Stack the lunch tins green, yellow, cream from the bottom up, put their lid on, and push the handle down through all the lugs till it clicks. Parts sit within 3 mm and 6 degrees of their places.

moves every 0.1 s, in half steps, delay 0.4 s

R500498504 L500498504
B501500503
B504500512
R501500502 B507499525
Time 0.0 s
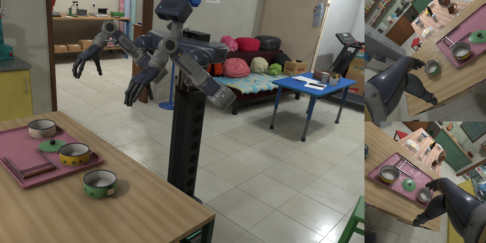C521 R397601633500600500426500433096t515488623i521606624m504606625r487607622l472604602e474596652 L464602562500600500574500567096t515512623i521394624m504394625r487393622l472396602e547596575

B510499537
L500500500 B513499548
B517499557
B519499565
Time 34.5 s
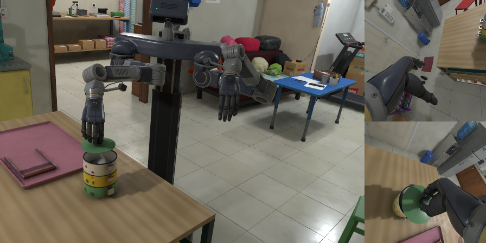C521 R435630519500600501521501402015t515532624i522562626m503562625r487557622l472559609e475585602 L545602546500600500514500599096t515512623i521394624m504394625r487393622l472396602e600596610

hold
hold
hold
hold
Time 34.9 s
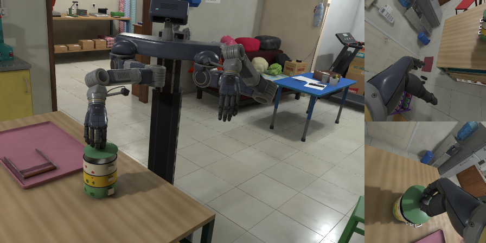C521 R436632518500600500521500402015t515532624i522562626m503562625r487557622l472559609e475587602 L545602546500600500514500599096t515512623i521394624m504394625r487393622l472396602e600596610

R496498505
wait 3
R497500502
R497504502
R498506504
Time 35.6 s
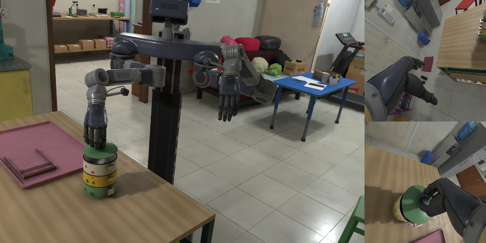C521 R435632518500600500521500402015t515532624i522562626m503562625r487557622l472559609e475587602 L544602546500600500514500599096t515512623i521394624m504394625r487393622l472396602e600596610

R498508504
R498508504497500499500
R498510504
R499510503t503518494i498487495m501493497
R498508501
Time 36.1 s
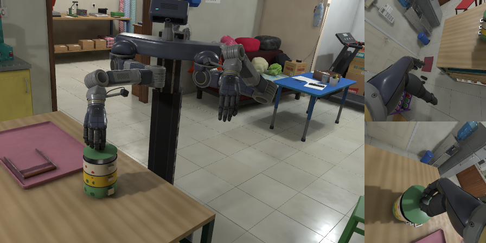C521 R435633518500600500521500402015t515532624i522562626m503562625r487557622l472559609e475588602 L544602546500600500514500599096t515512623i521394624m504394625r487393622l472396602e600596610

R498508501
R498510504
R498510504
R498506504
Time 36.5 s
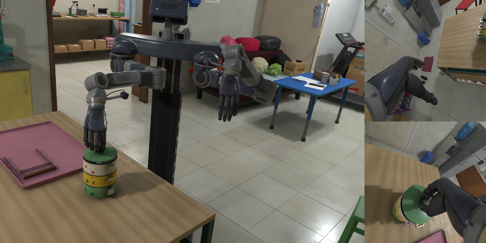C521 R435635518501600499521499402015t516531624i521562625m504562625r487557622l472559609e475589602 L545602546500600500514500599096t515512623i521394624m504394625r487393622l472396602e600596610

R499504503
hold
hold
Rt501514496i499490497m501495498
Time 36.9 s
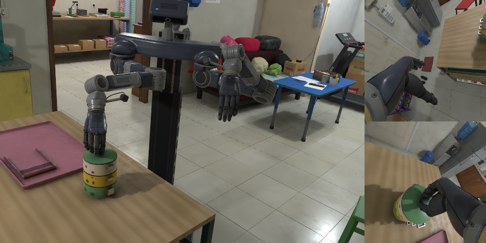C521 R435638518501600499521499402015t516531624i521562625m504561625r487557622l472559609e475590602 L545602546500600500514500599096t515512623i521394624m504394625r487393622l472396602e600596610

R498500501t500505499i500497499m500498499
Rt500499500i500501500m500501500r500501500l500501500
Rt500498500i500502500m500502500r500503500l500503500
R498498504t500497500i500503500m500504500r500504500l500504500
R498496504t500496500i500504500m500504500r500505500l500505500
R498490504t500493500i500508500m500508500r500513500l500510500
R495482503500498500500t499494500m500507500r500510500l500511500
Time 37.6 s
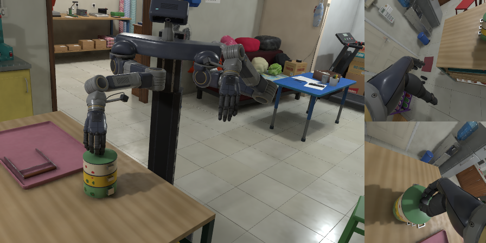C521 R435638518501600499521499402019t516529624i521564625m504563625r487558622l472560609e475590602 L544602546500600500514500599096t515512623i521394624m504394625r487393622l472396602e600596610

R485474507500496500500r500509500l500510500
R468470510500494500500t499500500i500499500m500500501r500502500l500503500e477476486
R447478516500488500500m500499500
R429492522500482500500
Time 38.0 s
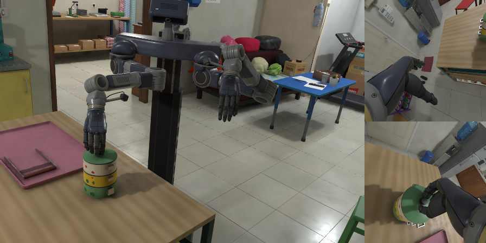C521 R435636518501600499521499402033t516523624i521571625m504570625r487569622l472570609e475589602 L545602546500600500514500599096t515512623i521394624m504394625r487393622l472396602e600596610

R415512526500480500500t500501500
R406526526500480500500e426500463
R404536527502478499500
R407540528500478500500
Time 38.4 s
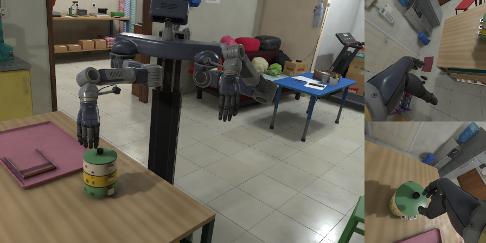C521 R425632521500600499530499405033t515523624i521570625m504571625r487571622l472573609e468586598 L545602547500600500514500599096t515512623i521394624m504394625r487393622l472396602e600596610

R409546527500478500500
R411546526500478500500e408524479
R411550526500480500500e407524486
R415554526500480500500e408528495
